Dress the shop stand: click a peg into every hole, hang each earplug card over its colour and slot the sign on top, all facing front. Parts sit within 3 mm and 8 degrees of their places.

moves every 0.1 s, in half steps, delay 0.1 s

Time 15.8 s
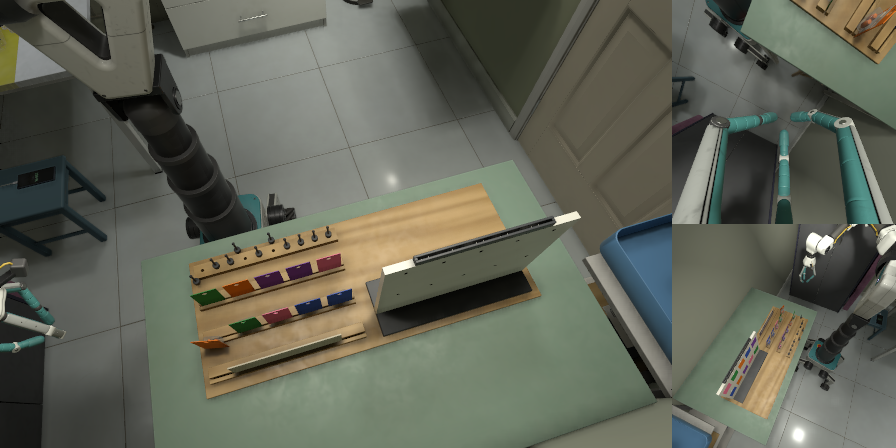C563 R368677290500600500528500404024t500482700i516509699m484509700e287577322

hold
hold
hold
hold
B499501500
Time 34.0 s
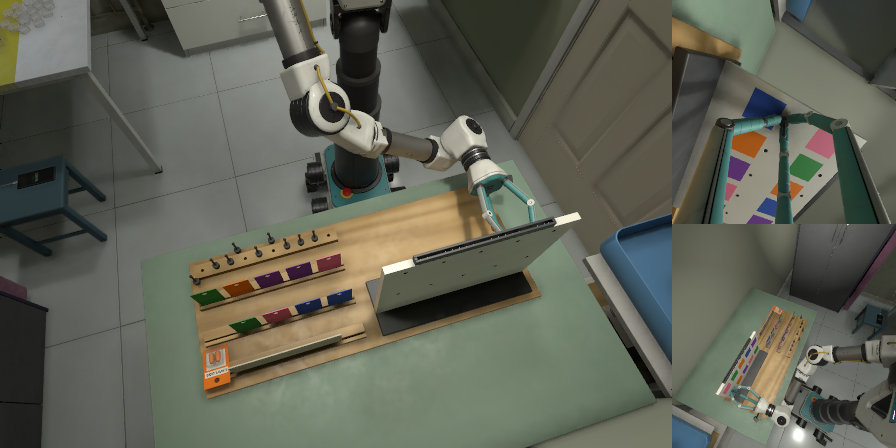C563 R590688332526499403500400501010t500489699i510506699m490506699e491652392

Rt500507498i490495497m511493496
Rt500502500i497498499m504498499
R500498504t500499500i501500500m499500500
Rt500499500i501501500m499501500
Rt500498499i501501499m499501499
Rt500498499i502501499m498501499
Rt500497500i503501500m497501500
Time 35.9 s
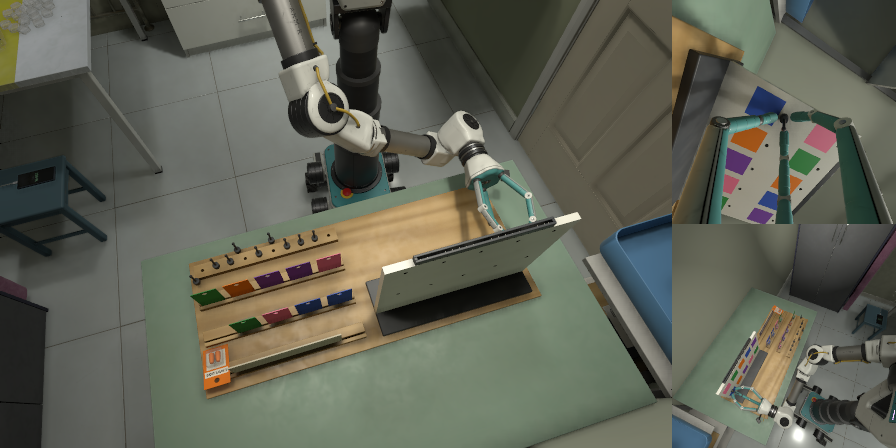C563 R589688338526499403500400501023t500482699i516509700m485509700e489653393

R475494559516498507500
R460494541523498508500e447498480
R441494525528498511500e428490468
R418492510535498512500e403482460
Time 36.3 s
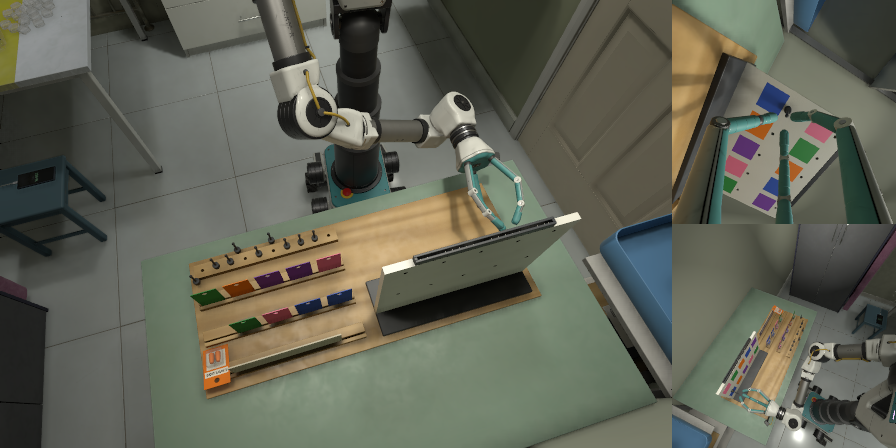C563 R582688346527511404504401489023t500482699i516509700m485509700e481653390

R401492506540496515500e384478461
R388490504542496516500e372470463
R384490504542496516500e370464469
R383490502545496517500e370458475
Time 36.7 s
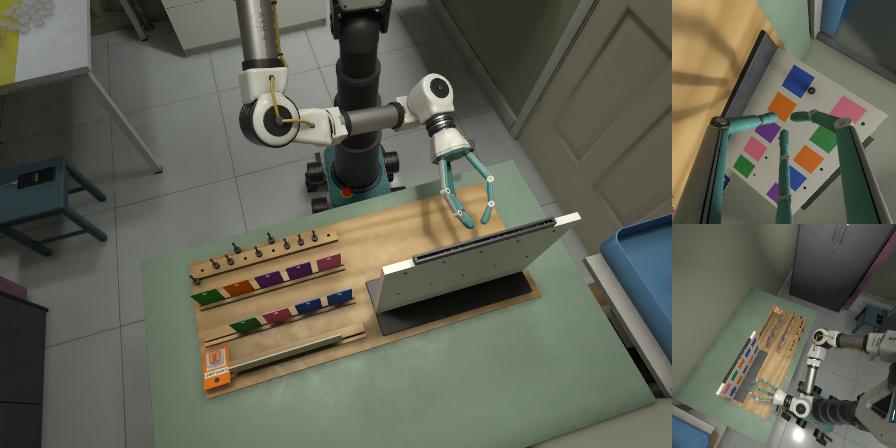C563 R564689347527536411513407466023t500482699i516509700m485509700e461649384

R385490501545496517500e372454480
R385490501545496517500e375448486
R386492503545496517500e377440492
R385492501545496517500e380432495
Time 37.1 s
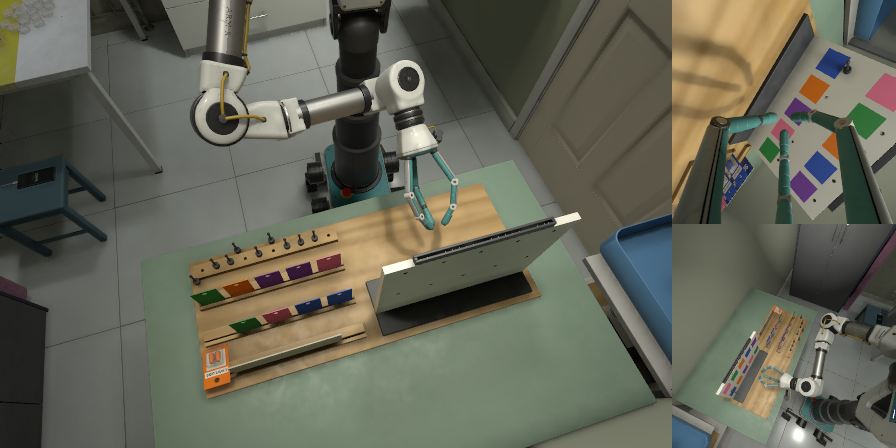C563 R544689347524561425523421444023t500482699i516509700m485509700e439640381

R385492501547496516500e382426500
R384494500546496519500e386422505
R384494500548496518500e393418511
R386494499548496518500e401414515
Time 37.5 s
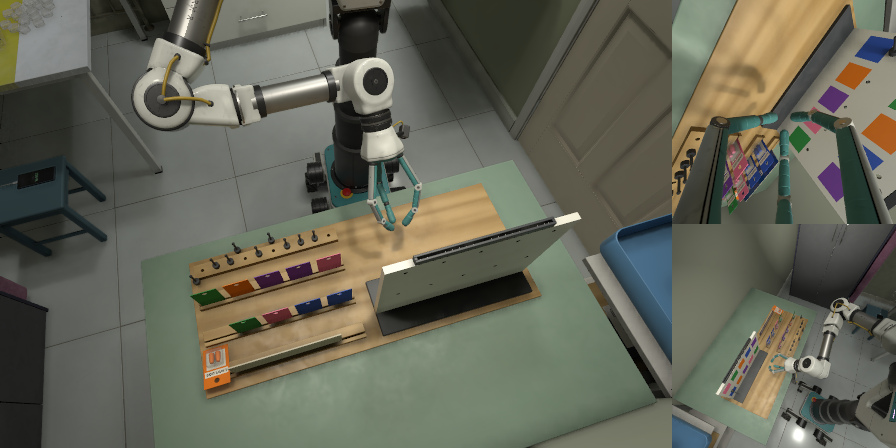C563 R524690348519581444532441426023t500482699i516509700m485509700e420628381

R386494499548496518500e406412517
R386496499548496518500
R386496499545496517500
R390496499545496517500
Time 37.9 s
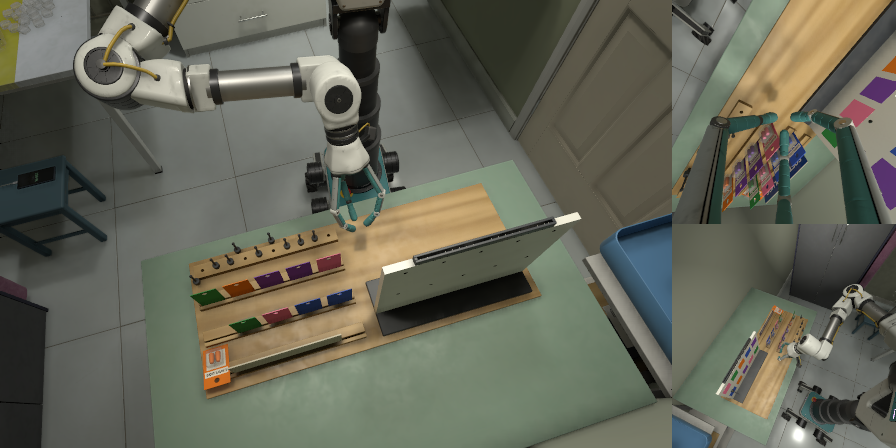C563 R504691349511594468539467414023t500482699i516509700m485510700e406614384

R397498499542496516500
R414500499537496514500
R431504499532498511500
R457516499525498510500
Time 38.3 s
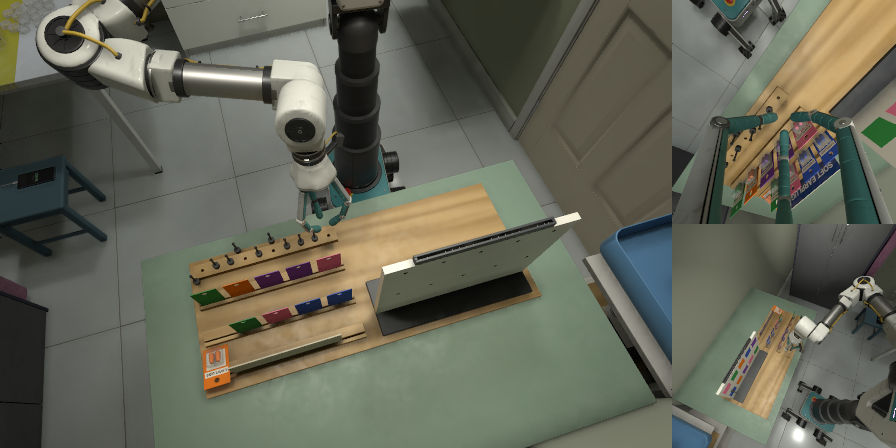C563 R487691350504599490543489410023t500482699i516509700m485510700e399606387

R477530500521498509500e509496490
R494536500513498506500e515504488
R500532500
R501520502503500501500
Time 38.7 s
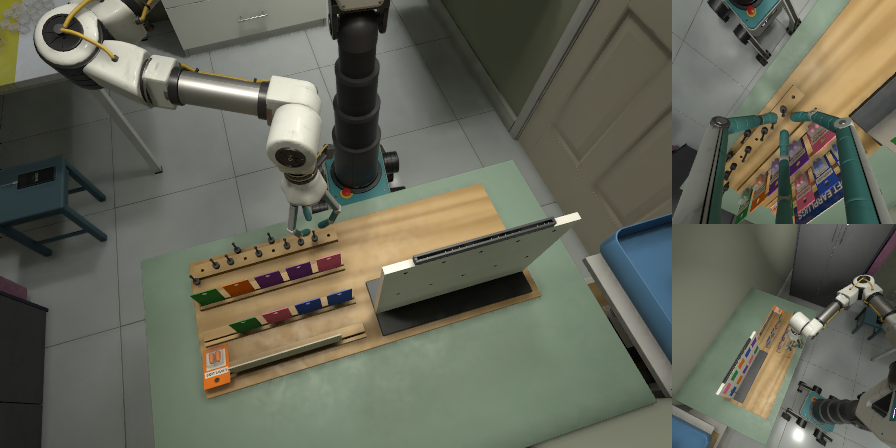C563 R484697350501600500544500410023t500482699i516509700m484510700e401606386

R501510504
R501502504
hold
hold
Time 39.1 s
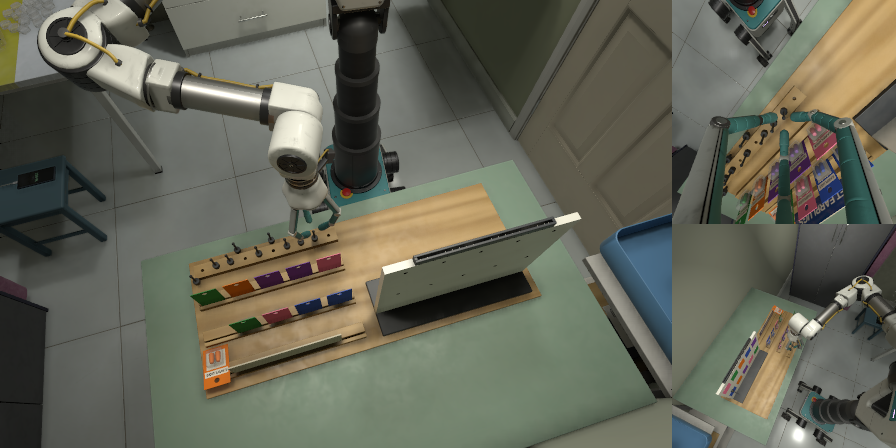C563 R484698350500600500544500410023t500482699i516509700m484510700e401607386

R501504502
R501514502
R501530502
R503544501
R503556501
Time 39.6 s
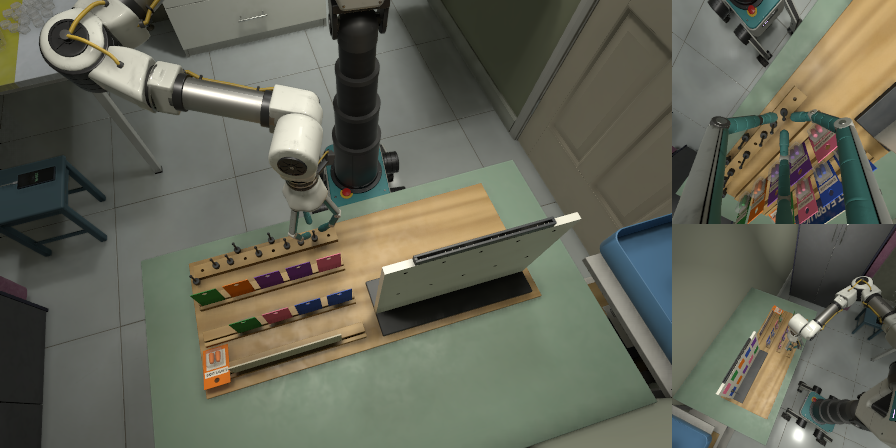C563 R484701350500600500544500410023t500482699i516509700m484510700e402609386

R503556501
R501546504
R501532504
hold
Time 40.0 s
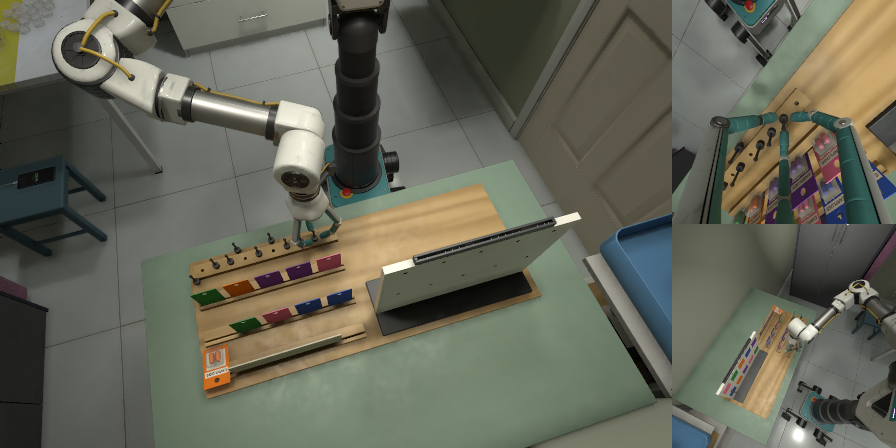C563 R484711350500600500544500410023t500482699i516509700m484510700e403613386

hold
R503500501
hold
hold
hold
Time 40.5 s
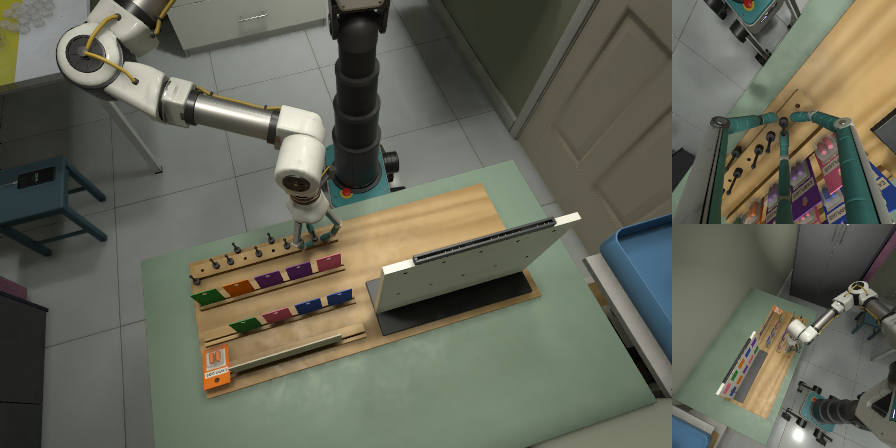C563 R484712350500600500544500410023t500482699i516509700m485510700e404614386

Rt500503500i497498500m502498500
Rt500505500i495497500m504497500
Rt500505500m504497500
Rt500505500i495497500m504497500
Rt500505500i495497500m504497500
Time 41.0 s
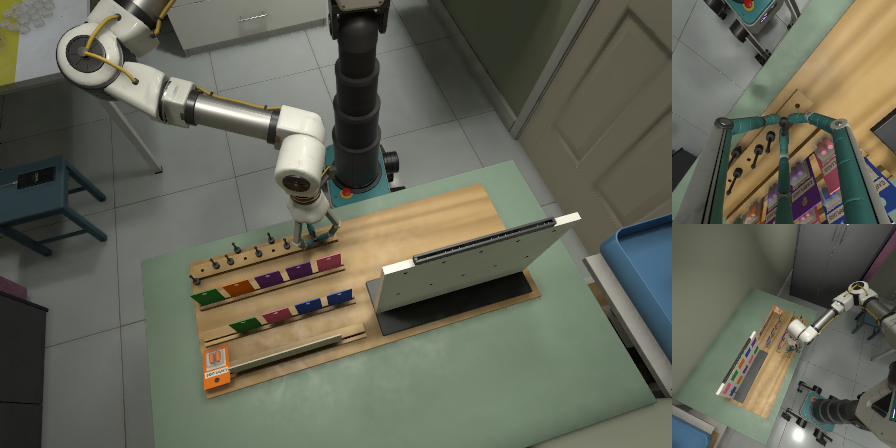C563 R484712350500600500544500410013t500487700i511506700m488507700e404614386

Rt500501499i498499499m502499499
Rt500505498i493496497m507496497
Rt500509496i488493494m513493494
Rt500511496i486492494m514492494
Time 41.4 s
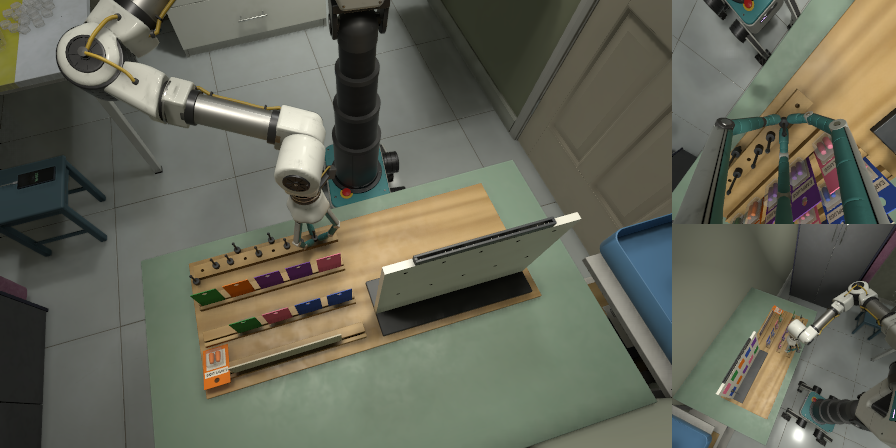C563 R484712350500600500544500410011t500488699i510506700m489506699e404614386

hold
hold
R501488502
R501476502
R501462504495500498500
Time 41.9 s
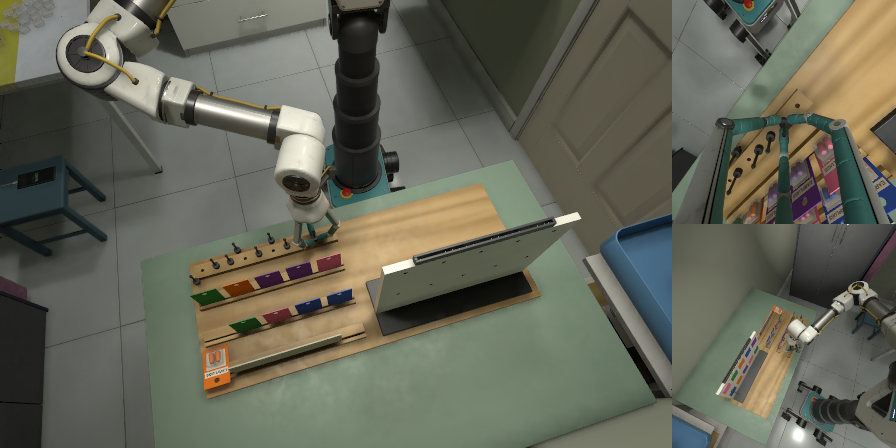C563 R484712350500600500544500410010t500489699i510506699m489506699e403613386

R504454505488502496500
R515454505481502495500e476484516
R529460504474504493500
R555470504468502489500
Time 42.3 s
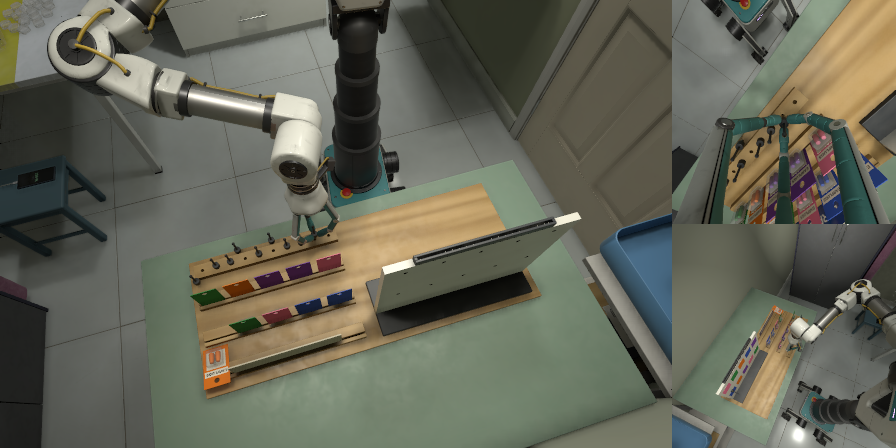C563 R485705350503600493543492410010t500489699i510506699m489506699e400611388

R576480503463504486500
R591484503459504483500
R597484501457504482500
R600484502455504483500e537560496
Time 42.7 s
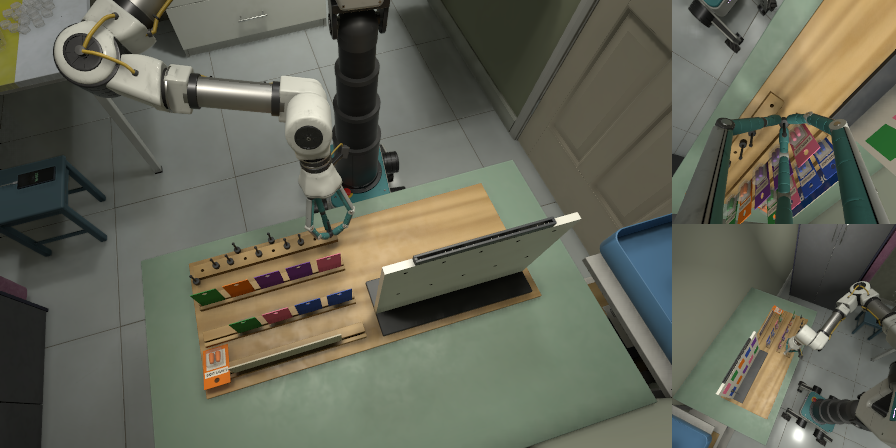C563 R497701349510596472539470413010t500489699i510506699m489506699e404618388

R601484502452504482500e545564495
R601486502452504482500
R603486499452504482500
R601486500453504484500
